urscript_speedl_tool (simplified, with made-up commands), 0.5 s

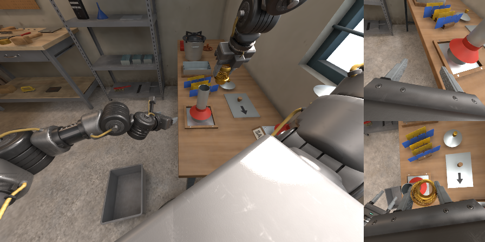R 163 247 463, -8 91 42, 98 0 18, 50. L -73 448 404, 32 59 74, 92 0 -39, 83. Base. Camera 503, 0 77 64, 100 0 0

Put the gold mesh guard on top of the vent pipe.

right: speedl(in_tool([0.004, -0.115, 0.027, 0.18, 0.00, -0.39]), a=5)
right: rq_move(148)
left: speedl(in_tool([0.000, 0.000, 0.000, 0.00, 0.00, 0.00]), a=5)
left: rq_move(62)
set_base([0.000, 0.000, 0.000])
